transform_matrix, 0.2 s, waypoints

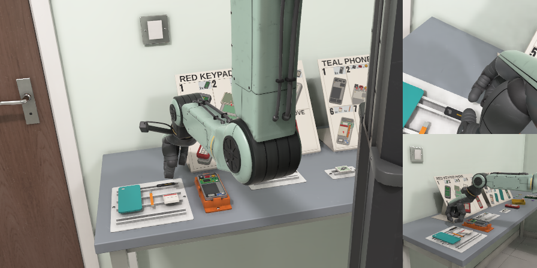R 393 -374 840, 19 7 -98, 35 -94 0, 4, tips 22 39 129, 24 73 131, 8 52 90, -13 49 80. Base. Camera 8 562 1350, 27 -89 -37, -96 -26 -6
matrix: 0.918 0.347 0.194 0.393 0.339 -0.938 0.074 -0.374 0.208 -0.002 -0.978 0.840; gripper: 0.004; thumb: 0.022 0.039 0.129; index: 0.024 0.073 0.131; middle: 0.008 0.052 0.090; ring: -0.013 0.049 0.080
base: 0.000 0.000 0.000

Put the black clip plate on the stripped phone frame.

matrix: 0.917 0.347 0.195 0.396 0.339 -0.938 0.074 -0.373 0.208 -0.002 -0.978 0.830; ring: -0.013 0.049 0.079
